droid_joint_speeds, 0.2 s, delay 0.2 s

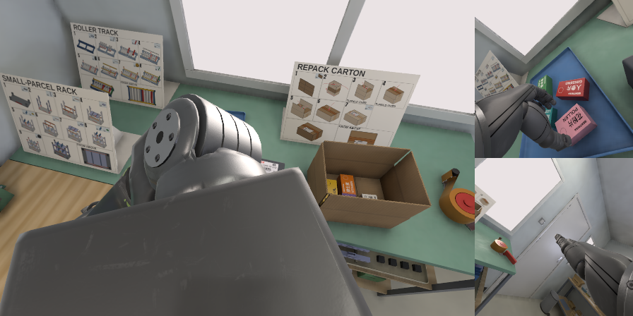R joints -6 77 -22 104 30 13 37, 504 -340 1100, 56 31 -77, 67 37 64, 25, tips 47 87 63, 22 121 82, 4 129 85, -15 122 82, -34 104 71. L joints -47 3 40 116 -4 -61 60, 101 511 899, -7 1 -100, -11 -99 0, 58, tips 13 -4 104, 17 -74 105, 3 -75 106, -11 -75 102, -23 -75 92. Torso joints 917. Base. Head 75 57. Camera 69 67 1575, 14 53 -83, 97 -26 0

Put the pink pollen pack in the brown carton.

[0.01, -0.01, -0.02, -0.01, -0.01, 0.01, 0.00, 0.69, 0.000, 0.000, 0.000, 0.000, 0.000, 0.000, 0.000, 0.000, 0.000, 0.000, 0.000, 0.000, 0.000, 0.000, 0.000, -0.01, 0.20, -0.27, -0.37, -0.16, 0.21, 0.41, 0.27, 0.000, 0.000, 0.000, 0.000, 0.000, 0.000, 0.000, 0.000, 0.000, 0.000, 0.000, 0.000, 0.000, 0.000, 0.000, 0.005, 0.000, 0.000, 0.00, 0.00, 0.00]
